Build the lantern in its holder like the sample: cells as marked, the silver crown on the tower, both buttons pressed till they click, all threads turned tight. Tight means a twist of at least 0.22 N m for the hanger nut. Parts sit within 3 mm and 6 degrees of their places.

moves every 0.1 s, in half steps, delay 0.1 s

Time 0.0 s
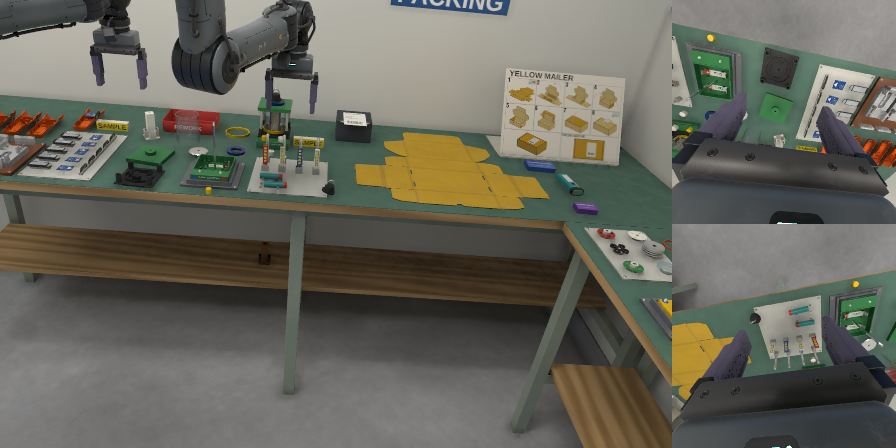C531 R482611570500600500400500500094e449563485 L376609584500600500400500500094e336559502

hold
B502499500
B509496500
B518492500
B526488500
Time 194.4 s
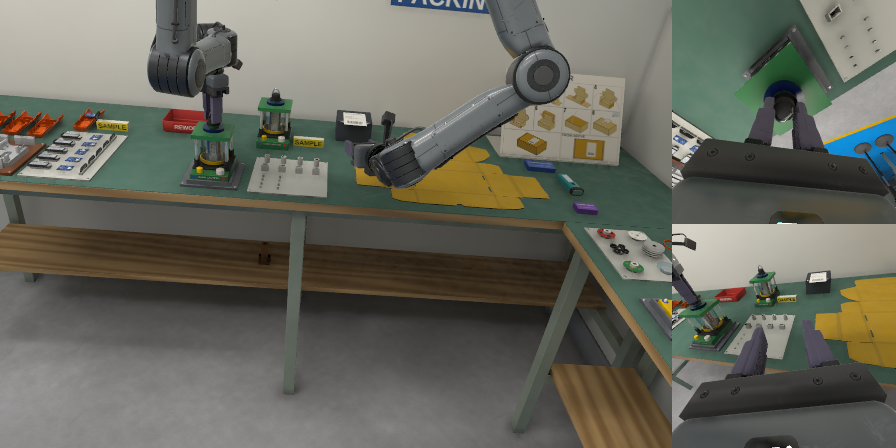C531 R524625557473521594596500528048e597560495 L427635604500600500548500412027e429576516

L501502502500608500500
L501502502500610500500
L502502501500610500500
L502502501500610500500
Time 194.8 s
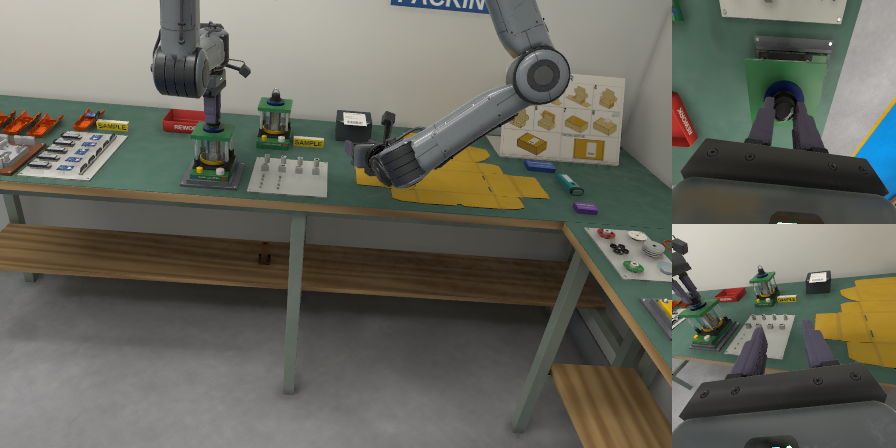C531 R524625557473521594596500528048e597560495 L427635604500600500466500406027e431576514

L502502499500608500500
L502502499500608500500
L502502499498610501500
L502502499498610501500
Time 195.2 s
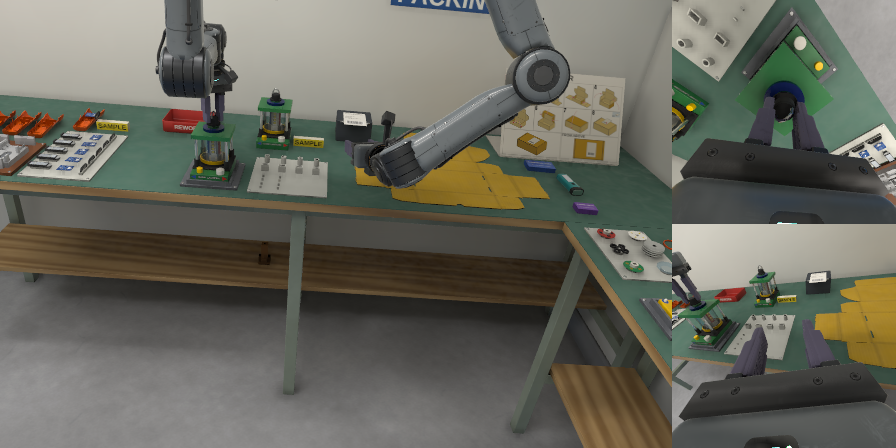C531 R524625557473521594596500528048e597560495 L427635604500600500407500463027e434576514

L502502499500608500500
L502502499500610500500
L500502500500608500500
L500502500501608502500
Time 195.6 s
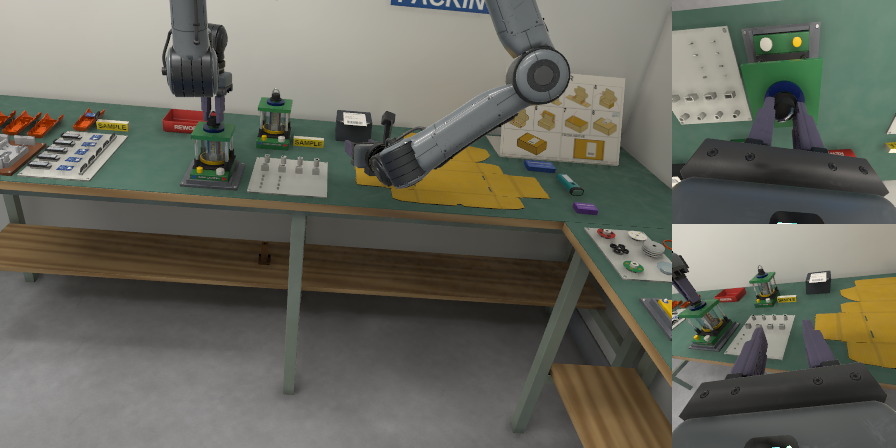C531 R524625557473521594596500528048e597560495 L427635604500600500411500545027e437576516

L500502500501610502500
L500502500500610500500
L500502500500608500500e508500527
L500502500501608502500
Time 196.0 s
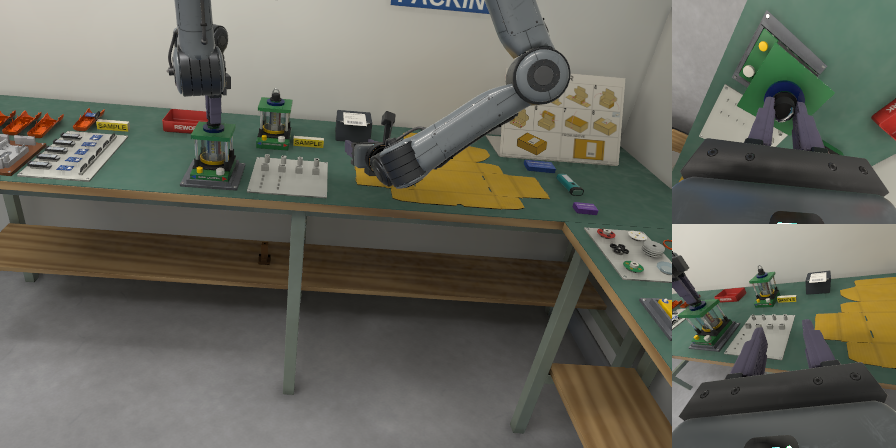C531 R524625557473521594596500528048e597560495 L428635604500600500474500597027e439576520

L500502500501610502500
L500502500500608500500
L498502501500608500500e505500511
L498502501500610500500e498502499
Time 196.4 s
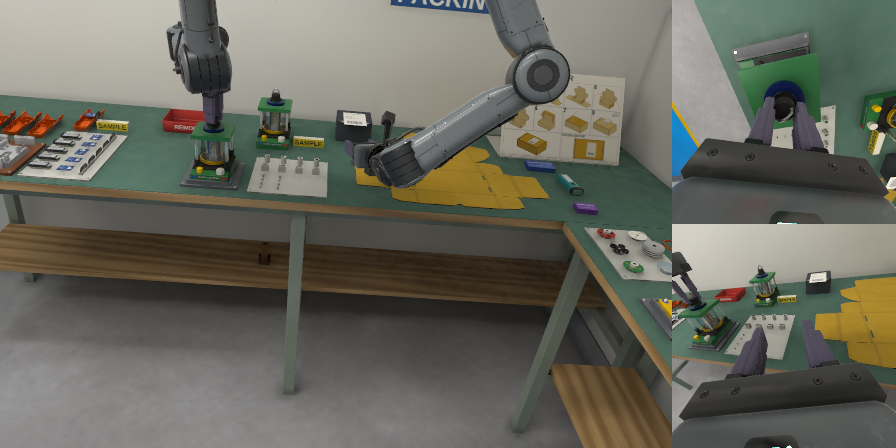C531 R524625557473521594596500528048e597560495 L428635603500600500556500583027e440576525

L498502501500608500500e495500497
L498502501500608500500e494500495
L498502501500610500500e495500497
L498502501500610500500e497500503
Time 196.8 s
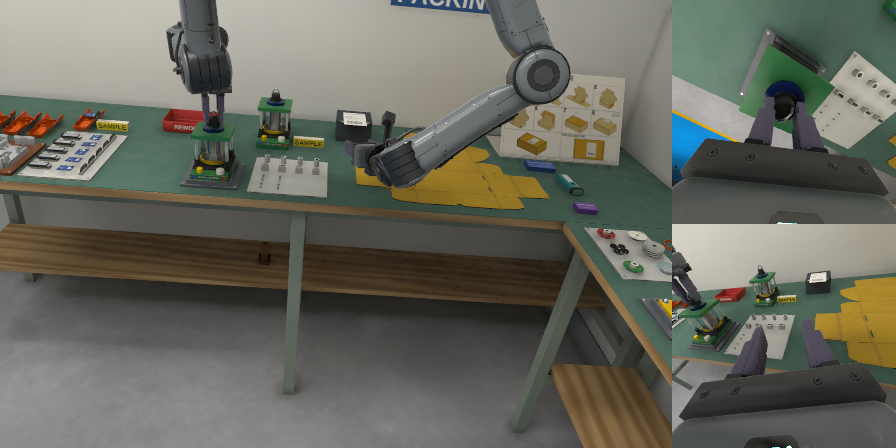C531 R524625557473521594596500528048e597560495 L427635603500600500599500513027e440576524

L498502501500608500500e498500507
L499502502501602502500e498502507
L501502502501562502500
L501502502500520500500
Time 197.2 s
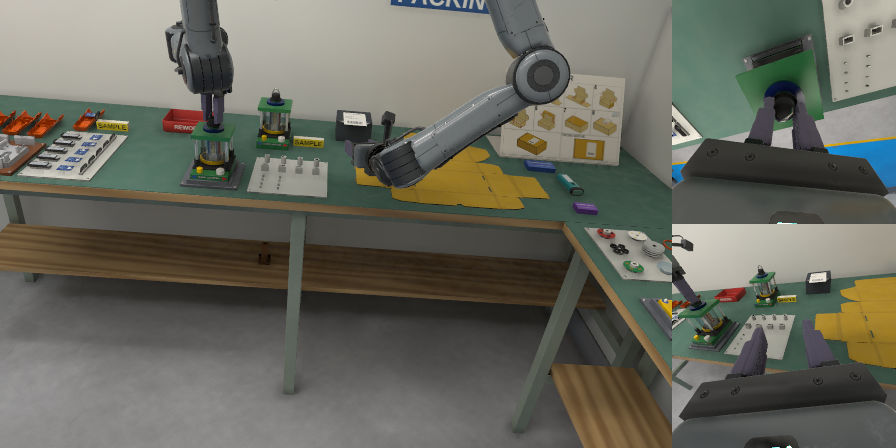C531 R524625557473521594596500528048e597560495 L427635603500600500585500447027e441576526

hold
hold
L500500500500500500500
hold
hold
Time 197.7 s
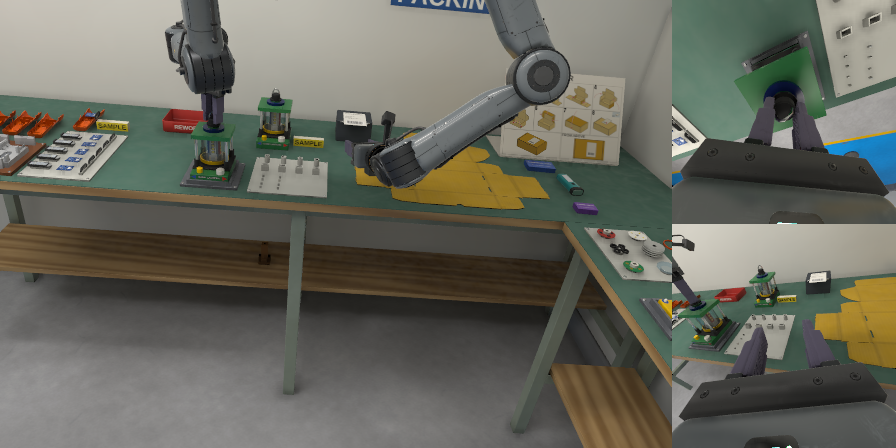C531 R524625557473521594596500528048e597560495 L427635603500600500583500445027e441576526

hold
L500500500500498500510
L500500500500498500509
hold
hold
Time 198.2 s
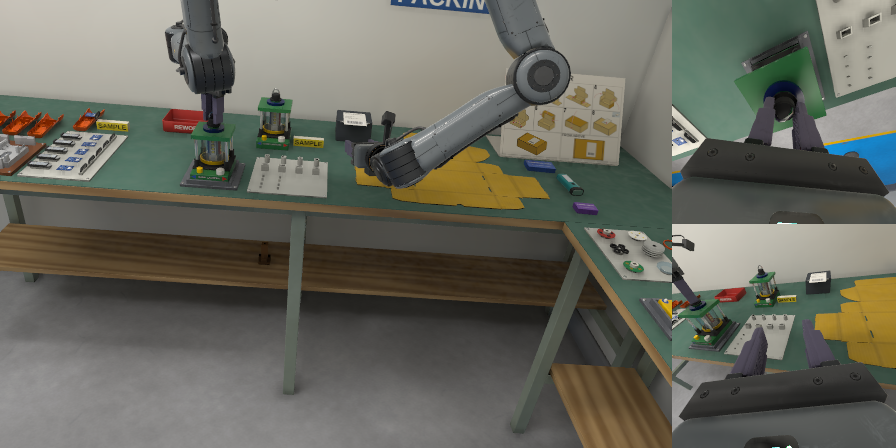C531 R524625557473521594596500528048e597560495 L427635603500600500584500445037e441576526

L500500500500496500500
L501500502500458500500
L501500502500412500500
L500500500500388500500
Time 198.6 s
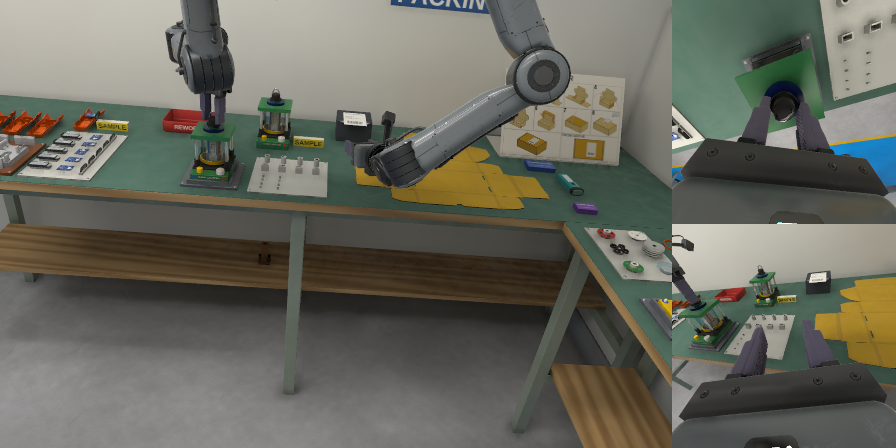C531 R524625557473521594596500528048e597560495 L427635604500600500594500467036e440576524

L500500500500384500500
L500500500500384500500
L500500500501384502500
L500498500501386502500
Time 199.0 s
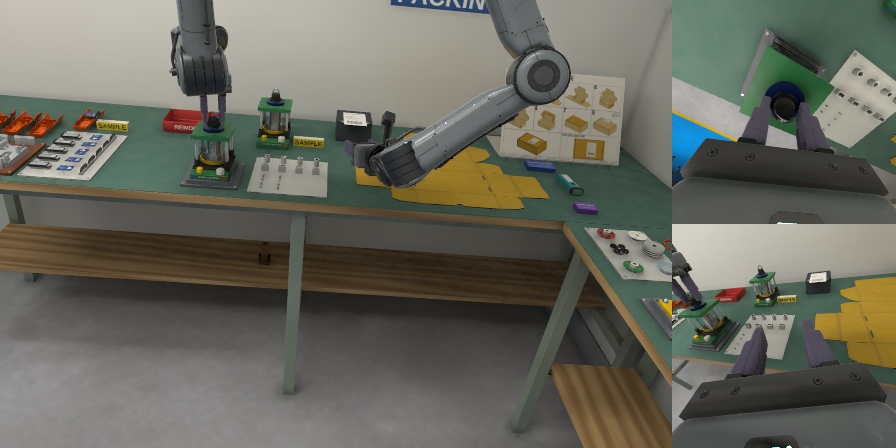C531 R524625557473521594596500528048e597560495 L427635604500600500585500553036e438576518

L500500500502384499500
L501500502502384499500
L500500500500384500500
L500500500500384500500
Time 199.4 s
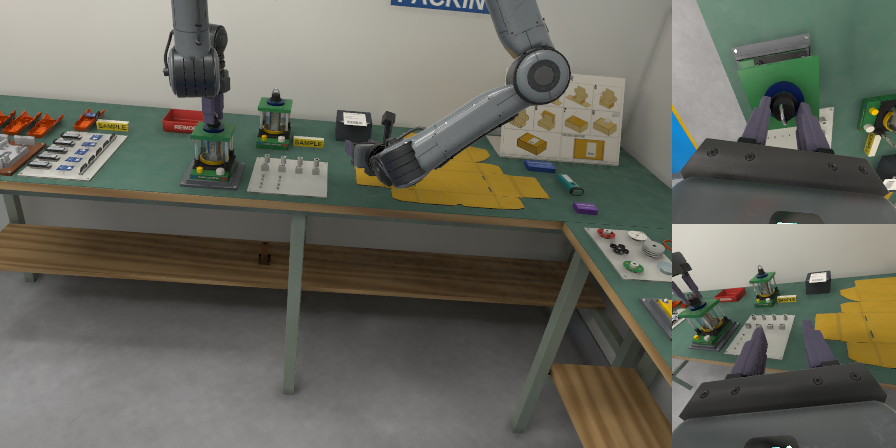C531 R524625557473521594596500528048e597560495 L427635604500600500512500599036e436576515

L500500500500386500500
L499500498500386500500
L500500500500384500500
L500500500500384500500
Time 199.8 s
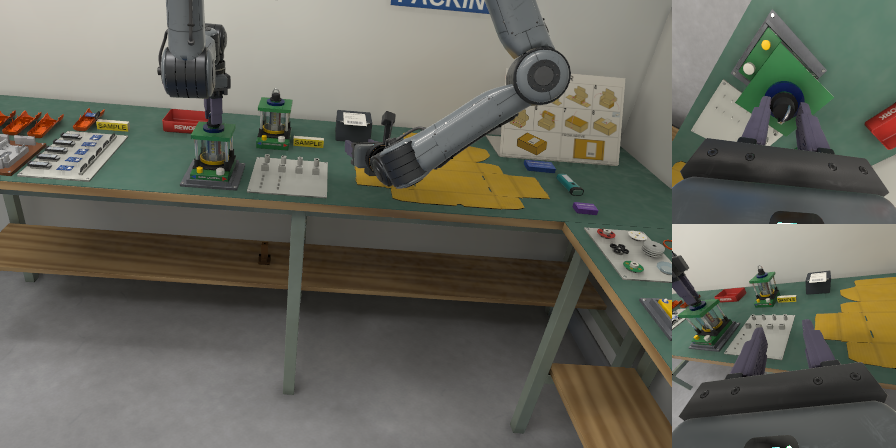C531 R524625557473521594596500528048e597560495 L427635604500600500430500571036e433576513

L500500500500384500500
L500500500500384500500
L500500500500384500500
L500500500500386500500
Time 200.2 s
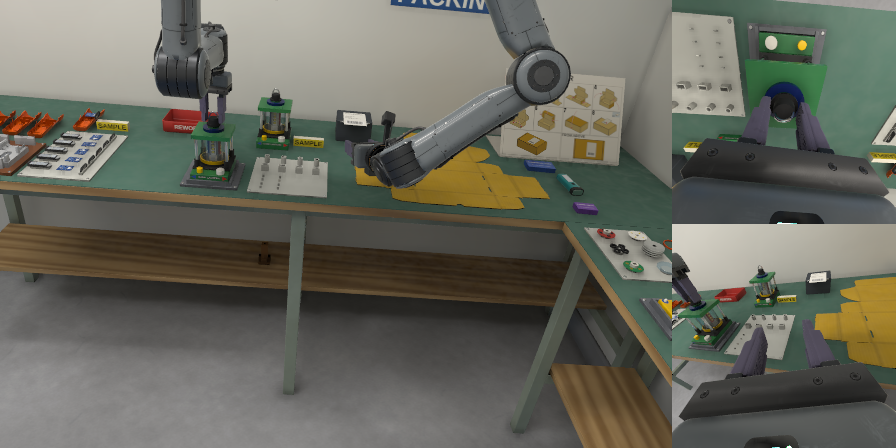C531 R524625557473521594596500528048e597560495 L427635604500600500401500489036e430576514

L500500500500386500500
L500500500500384500500
L498500501500384500500
L500500500500384500500e481500528
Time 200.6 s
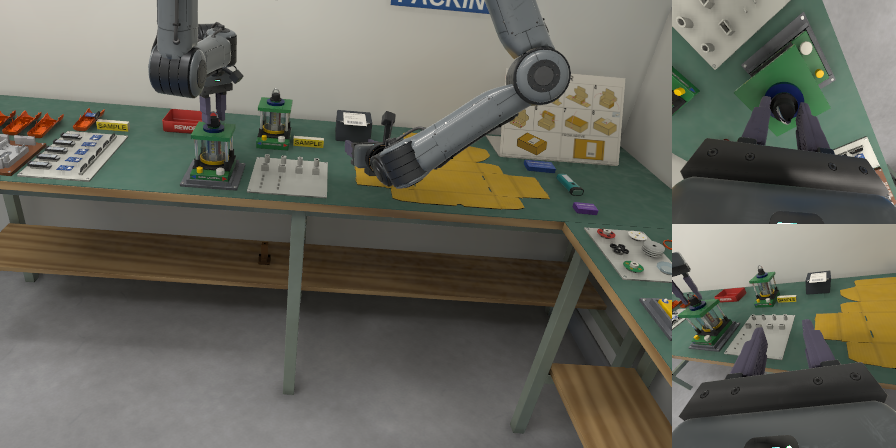C531 R524625557473521594596500528048e597560495 L427635604500600500446500416036e428576517

L500500500500384500500
L498500501500384500500
L500500500500384500500e487500520
L500500500500384500500e493500510
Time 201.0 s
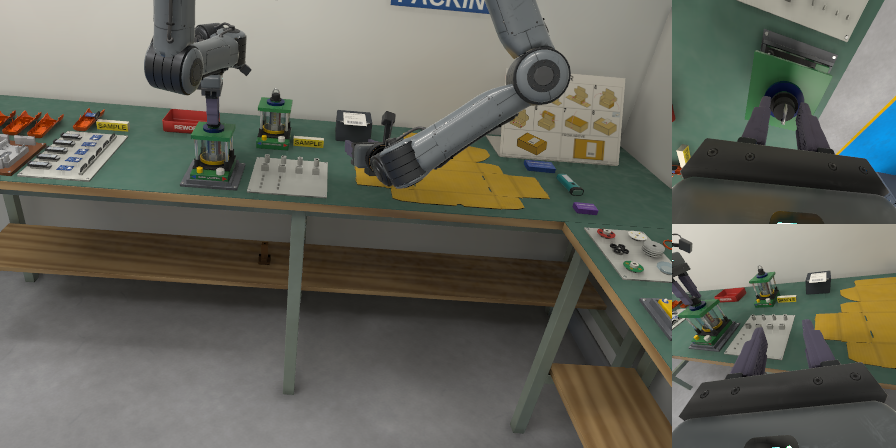C531 R524625557473521594596500528048e597560495 L427635604500600500533500406036e424576523

L500500500500388500464e500500500
L500500500500424500500
L500500500500472500500
hold
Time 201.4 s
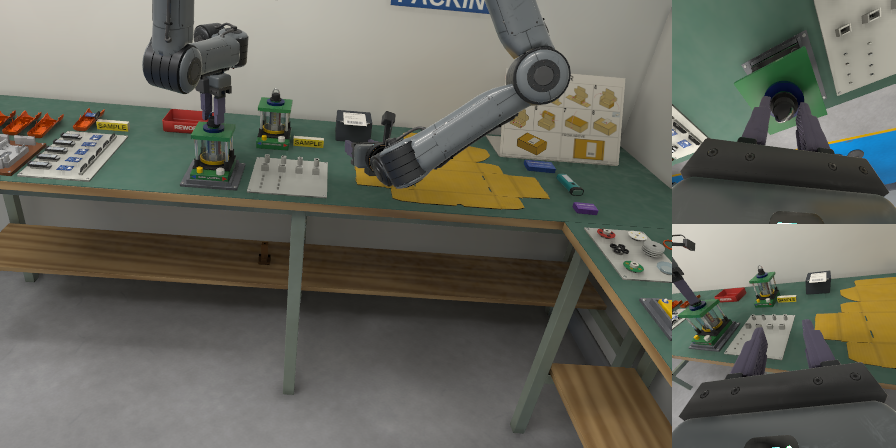C531 R524625557473521594596500528048e597560495 L427635604500600500585500447036e424576524

hold
hold
L500500500500504500500
L500500500500540500500
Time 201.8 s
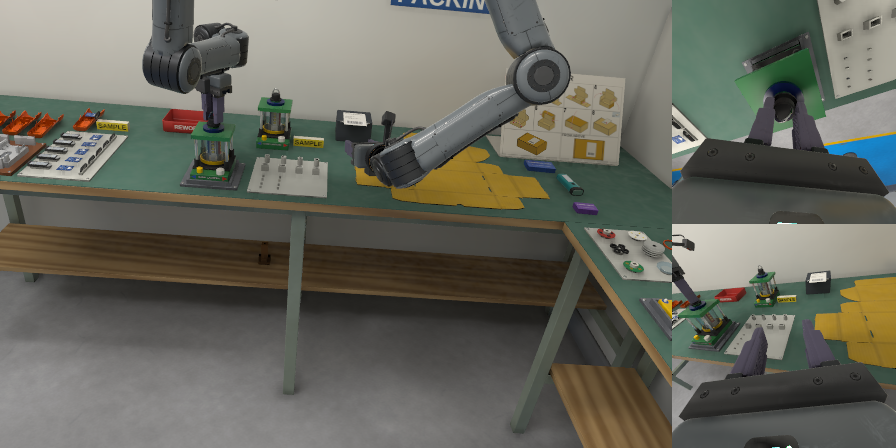C531 R524625557473521594596500528048e597560495 L427635604500600500584500446027e424576524

L500500500500588500500
L500500500500610500500
L500500500500616500500
L500500500498616501500
